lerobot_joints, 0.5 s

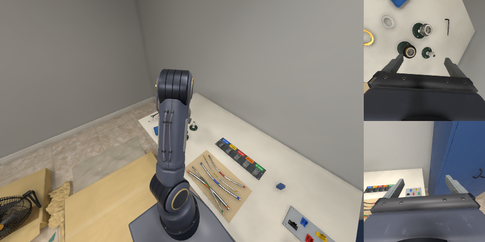R joints 22 -51 -13 111 20 54 124, 246 -391 568, 93 -3 -37, 0 -100 9, 110. L joints 8 21 -42 114 -2 4 -105, 383 549 182, 36 39 -85, 76 40 51, 110. Torso joints 582. Base. Head 55 45. Camera 17 67 799, 41 58 -71, 82 -58 0
{"right_j1.pos": 22.2, "right_j2.pos": -50.9, "right_j3.pos": -13.2, "right_j4.pos": 111.5, "right_j5.pos": 19.6, "right_j6.pos": 54.3, "right_j7.pos": 124.4, "right_grip.pos": 100, "left_j1.pos": 8.4, "left_j2.pos": 20.8, "left_j3.pos": -42.3, "left_j4.pos": 113.5, "left_j5.pos": -1.7, "left_j6.pos": 3.6, "left_j7.pos": -104.8, "left_grip.pos": 100, "t1.pos": 582.3, "forward.pos": 0.0, "left.pos": 0.0, "turn_left.pos": 0.0, "pan.pos": 54.8, "tilt.pos": 45.0}

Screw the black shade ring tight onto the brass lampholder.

{"done": true}
